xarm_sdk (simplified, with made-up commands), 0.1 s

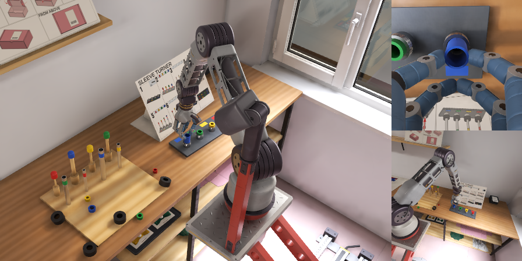R 739 -245 76, 0 0 -100, 8 100 0, 20, tips 18 -18 146, 18 18 146, -18 5 142, -18 -6 142. Base. Camera -217 962 1425, 45 -61 -65, -77 -64 6
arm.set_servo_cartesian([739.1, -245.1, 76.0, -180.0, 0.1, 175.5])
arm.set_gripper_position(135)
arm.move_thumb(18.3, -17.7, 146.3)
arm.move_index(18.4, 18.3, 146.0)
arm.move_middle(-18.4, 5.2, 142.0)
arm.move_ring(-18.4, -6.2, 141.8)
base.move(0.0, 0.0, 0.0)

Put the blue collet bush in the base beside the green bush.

arm.set_servo_cartesian([739.1, -245.2, 70.0, -180.0, 0.1, 175.5])
arm.set_gripper_position(34)
arm.move_thumb(18.3, -1.2, 139.4)
arm.move_index(18.4, -5.3, 136.3)
arm.move_middle(-18.4, -5.5, 136.4)
arm.move_ring(-18.4, 4.3, 136.7)
base.move(0.0, -0.1, 0.0)
